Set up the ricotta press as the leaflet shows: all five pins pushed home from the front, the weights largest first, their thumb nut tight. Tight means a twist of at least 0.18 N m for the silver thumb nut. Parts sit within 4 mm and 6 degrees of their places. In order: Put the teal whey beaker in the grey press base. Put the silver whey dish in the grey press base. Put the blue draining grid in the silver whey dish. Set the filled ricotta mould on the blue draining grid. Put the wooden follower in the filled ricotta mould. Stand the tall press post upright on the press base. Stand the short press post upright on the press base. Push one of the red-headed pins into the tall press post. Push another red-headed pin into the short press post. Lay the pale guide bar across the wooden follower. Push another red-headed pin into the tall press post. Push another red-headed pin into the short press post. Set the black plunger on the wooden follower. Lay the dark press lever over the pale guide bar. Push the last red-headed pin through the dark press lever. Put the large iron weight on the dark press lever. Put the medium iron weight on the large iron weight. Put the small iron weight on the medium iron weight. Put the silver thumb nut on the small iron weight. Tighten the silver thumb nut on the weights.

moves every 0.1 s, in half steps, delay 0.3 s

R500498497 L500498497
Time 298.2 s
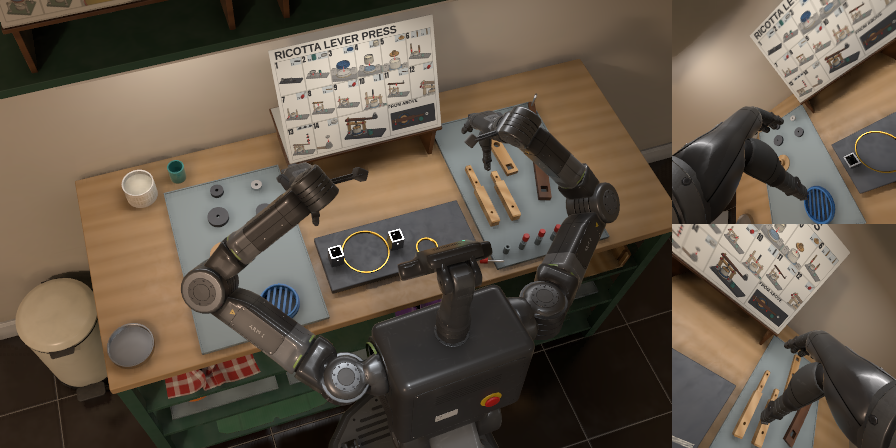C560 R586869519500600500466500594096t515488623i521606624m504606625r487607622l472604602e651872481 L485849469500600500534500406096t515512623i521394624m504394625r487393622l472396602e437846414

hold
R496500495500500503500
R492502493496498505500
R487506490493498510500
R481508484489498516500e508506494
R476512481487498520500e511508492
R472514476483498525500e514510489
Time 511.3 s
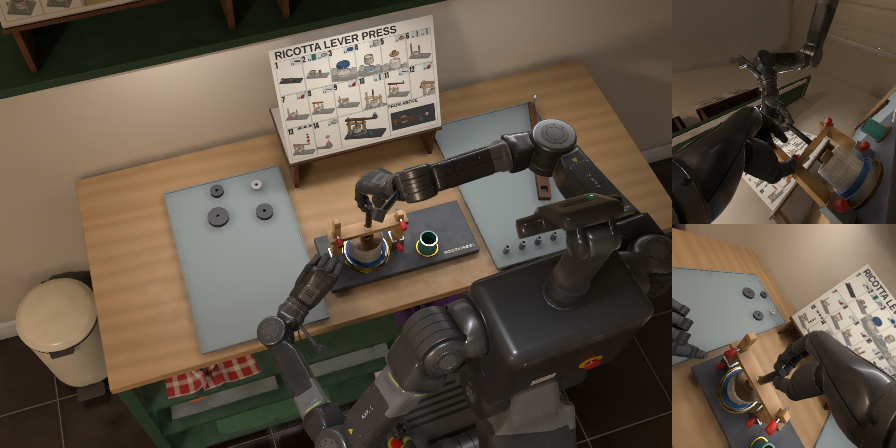C560 R521873478500600501426499567007t516535625i524557626m506557625r490543556l478542551e615825487 L501889451538535585453587485016t515475624i515431626m507456574r490460566l478461559e506883343

R503510500
R503510500
R503510500
R503510500
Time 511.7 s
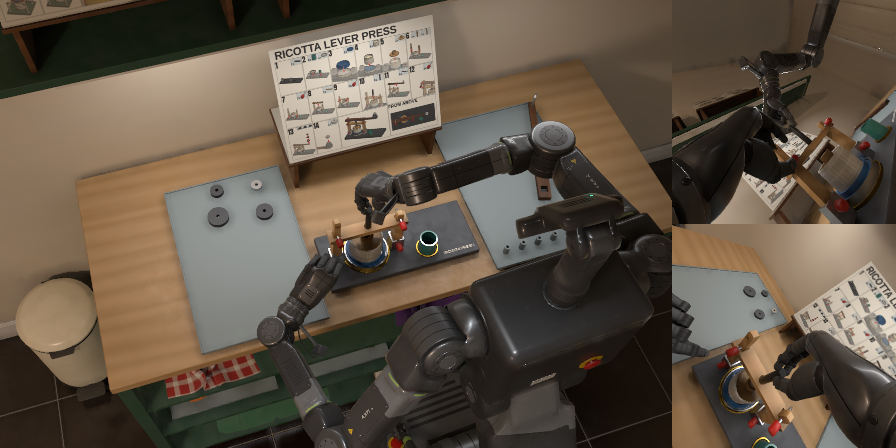C560 R520875478500600501426499567007t516535625i524557626m506557625r490543556l478542551e615826487 L501889451538535585453587485016t515475624i515431626m507456574r490460566l478461559e506883343

R503510500
R503510500
R503510500
R503510500
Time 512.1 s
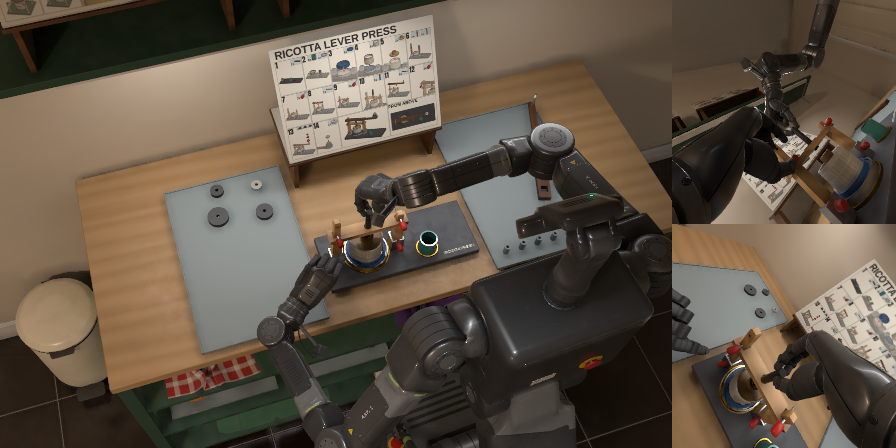C560 R520878478500600501426499567007t516535625i524557626m506557625r490543556l478542551e615828487 L501889451538535585453587485016t515475624i515431626m507456574r490460566l478461559e506883343

R503510500
R501510502
R500510500
R502510499
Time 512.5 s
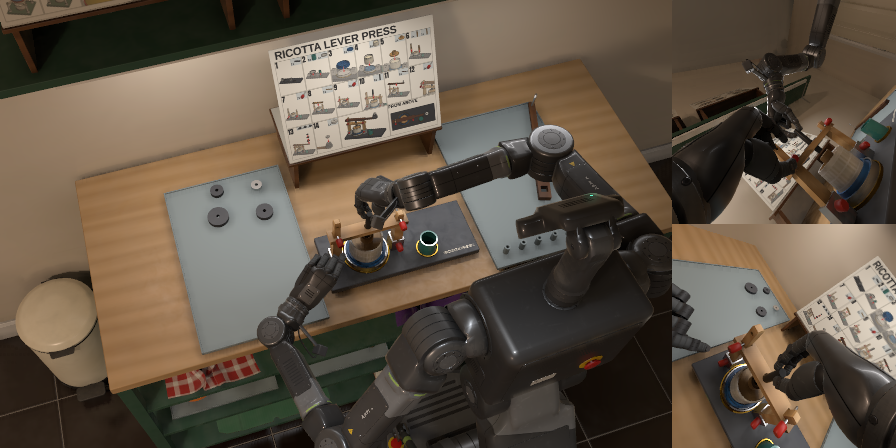C560 R521880478500600501426499567007t516535625i524557626m506557625r490543556l478542551e615829486 L501889451538535585453587485016t515475624i515431626m507456574r490460566l478461559e506883343

R502510499
R503510500
R503510500
R503510500
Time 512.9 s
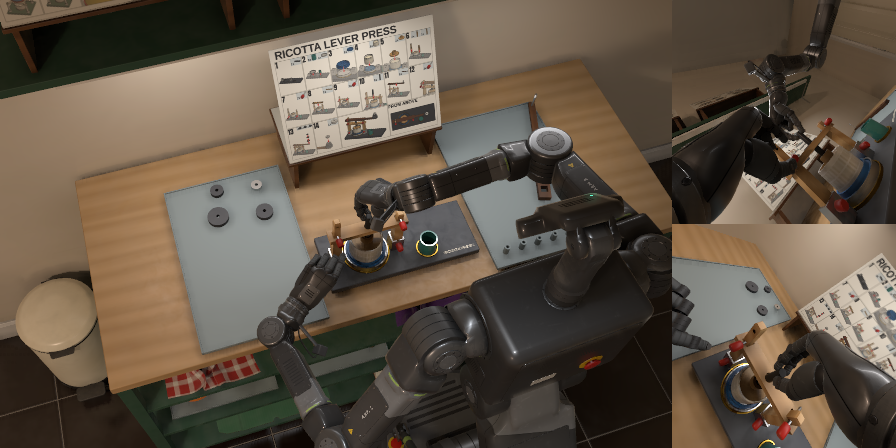C560 R520882478500600501426499567007t516535625i524557626m506557625r490543556l478542551e615831486 L501889451538535585453587485016t515475624i515431626m507456574r490460566l478461559e506883343

R503510500
R503510500
R503508500
R503506500
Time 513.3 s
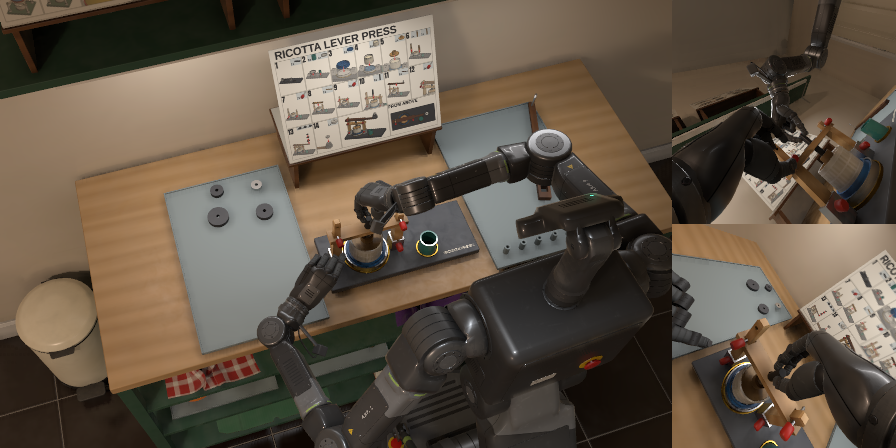C560 R520884478500600501426499567007t516535625i524557626m506557625r490543556l478542551e615832486 L501889451538535585453587485016t515475624i515431626m507456574r490460566l478461559e506883343

hold
Rt502520493m500493497
hold
hold
